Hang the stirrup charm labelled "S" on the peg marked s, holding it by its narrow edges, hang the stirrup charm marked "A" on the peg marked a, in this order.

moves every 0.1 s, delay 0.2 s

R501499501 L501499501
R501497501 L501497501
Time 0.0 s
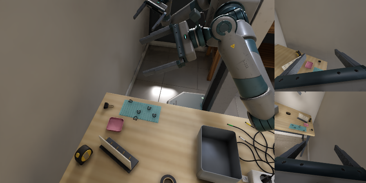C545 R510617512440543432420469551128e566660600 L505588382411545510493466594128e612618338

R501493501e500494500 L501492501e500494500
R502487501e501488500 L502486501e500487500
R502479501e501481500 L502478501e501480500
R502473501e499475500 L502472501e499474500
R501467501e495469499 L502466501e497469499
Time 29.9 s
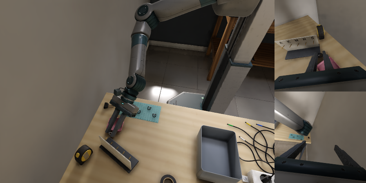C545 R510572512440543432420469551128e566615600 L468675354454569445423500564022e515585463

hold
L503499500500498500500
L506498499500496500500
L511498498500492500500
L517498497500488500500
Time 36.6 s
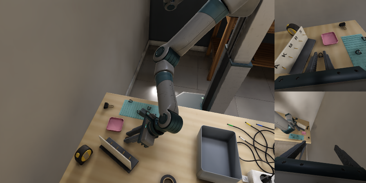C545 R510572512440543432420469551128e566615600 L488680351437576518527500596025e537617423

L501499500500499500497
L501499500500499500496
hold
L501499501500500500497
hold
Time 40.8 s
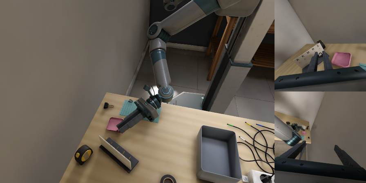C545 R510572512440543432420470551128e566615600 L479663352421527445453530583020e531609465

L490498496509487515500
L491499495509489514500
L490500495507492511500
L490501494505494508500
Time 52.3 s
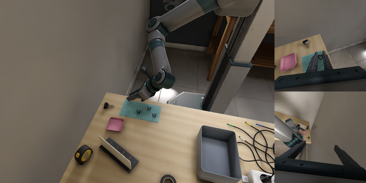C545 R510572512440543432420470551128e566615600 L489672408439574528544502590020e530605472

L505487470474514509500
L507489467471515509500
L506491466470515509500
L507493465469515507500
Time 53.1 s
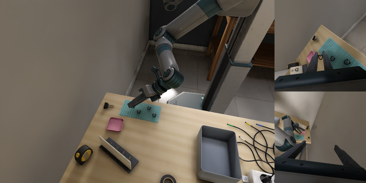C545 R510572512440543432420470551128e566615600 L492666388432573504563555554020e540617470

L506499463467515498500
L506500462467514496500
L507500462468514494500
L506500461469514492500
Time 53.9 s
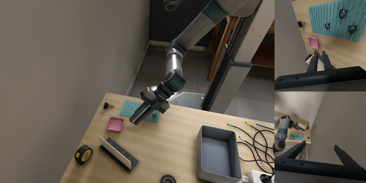C545 R510572512440543432420470551128e566615600 L495666363435572474576562482020e558632462

L505502458471514484500e519513474
L505502456473514483500
L504502456474513482500
L504502457477512482500
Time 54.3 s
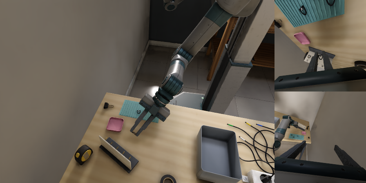C545 R510572512440543432420470551128e566615600 L496667351441571461579541455020e565638454

L503502460481510484500
L501502464486507488500
L500503469491505492500
L498502477
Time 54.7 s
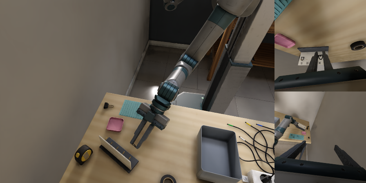C545 R510572512440543432420469551128e566615600 L497668335450570449576508436020e571641442

L499502484
hold
hold
hold
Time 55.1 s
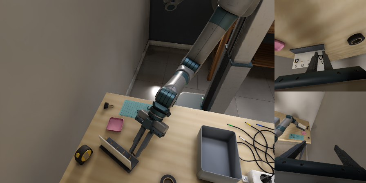C545 R510572512440543432420469551128e566615600 L496670327452569447574500433020e571641435

L501498500
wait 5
L500499499
L499499498
L497499496
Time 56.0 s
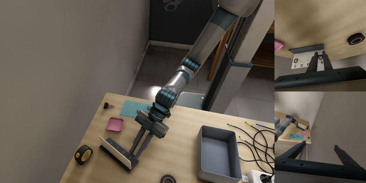C545 R510572512440543432420469551128e566615600 L496670326452569447574500433020e571641434

L496500494
L495500492
L494501492
L494501492
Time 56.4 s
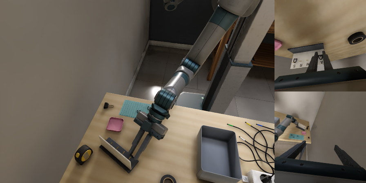C545 R510572512440543432420469551128e566615600 L495670325452569447574500433020e571640432

L495502494
L497502495
L498502497
hold
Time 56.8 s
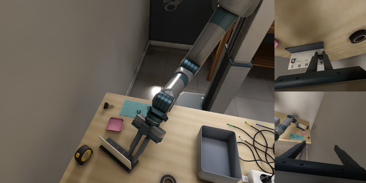C545 R510572512440543432420469551128e566615600 L493671322452569447574500433020e569639430

L500501500
hold
L501499500
hold
hold
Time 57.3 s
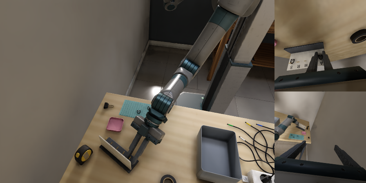C545 R510572512440543432420469551128e566615600 L492672321452569446574500433020e569639429

L501499500500500500510
L501499501500500500506
hold
hold
hold
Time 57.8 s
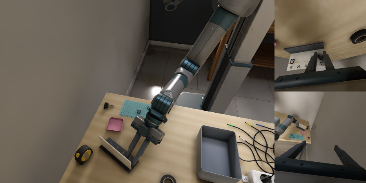C545 R510572512440543432420469551128e566615600 L492672321452569447574500433026e569639428

hold
hold
hold
hold
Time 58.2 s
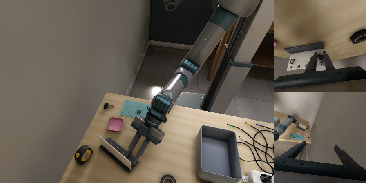C545 R510572512440543432420469551128e566615600 L492672321452569447574500433026e569639429

hold
hold
hold
hold
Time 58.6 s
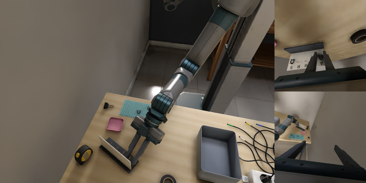C545 R510572512440543432420469551128e566615600 L492672321452569447574500433026e569639429

hold
hold
hold
hold
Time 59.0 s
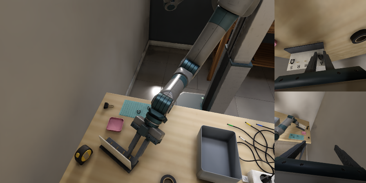C545 R510572512440543432420469551128e566615600 L492672321452569447574500433026e569639429

L505498505
L510496511
L519490522e508506523
L526483531500500500520
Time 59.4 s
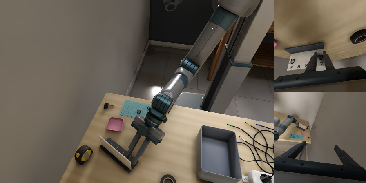C545 R510572512440543432420469551128e566615600 L492672322452569447574500433026e569639429

L531472537
L532464538500500500531
L528461533
L521464525500500500505
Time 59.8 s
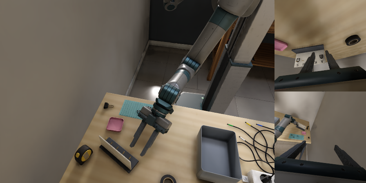C545 R510572512440543432420469551128e566615600 L501666332452569447574500433060e573642437

L514472516
L509480510
hold
hold
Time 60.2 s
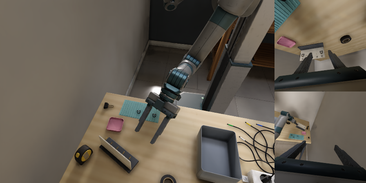C545 R511572512440543432420469551128e566615600 L507656339452569446574500433070e576643444

L501497501
L501498501
hold
hold
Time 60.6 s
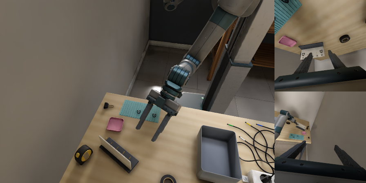C545 R510572512440543432420470551128e566615600 L508653341452569447574500433070e576643445

hold
hold
hold
hold
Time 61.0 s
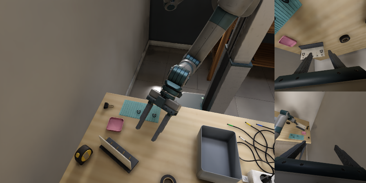C545 R510572512440543432420469551128e566615600 L508653341452569447574500433070e576643445

hold
hold
hold
hold
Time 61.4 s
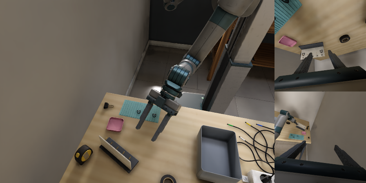C545 R510572512440543432420469551128e566615600 L508653341452569447574500433070e576643445

hold
hold
hold
hold
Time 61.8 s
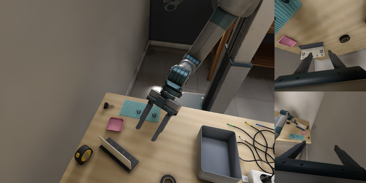C545 R510572512440543432420469551128e566615600 L508653341452569447574500433070e576643445

hold
hold
hold
hold
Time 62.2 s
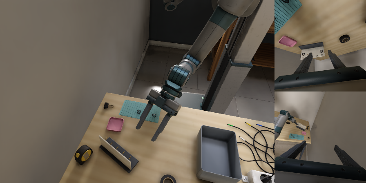C545 R510572512440543432420469551128e566615600 L508653341452569447574500433070e576643445

hold
hold
hold
hold
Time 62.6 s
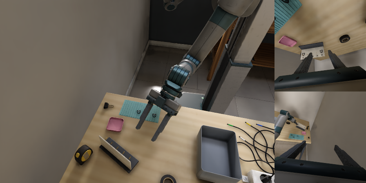C545 R510572512440543432420469551128e566615600 L508653341452569447574500433070e576643445

hold
hold
hold
hold
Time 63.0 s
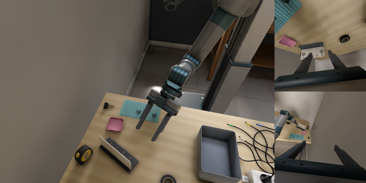C545 R510572512440543432420469551128e566615600 L508653341452569447574500433070e576643445

hold
hold
hold
hold
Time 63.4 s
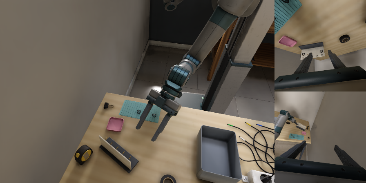C545 R510572512440543432420469551128e566615600 L508653341452569447574500433070e576643445

done
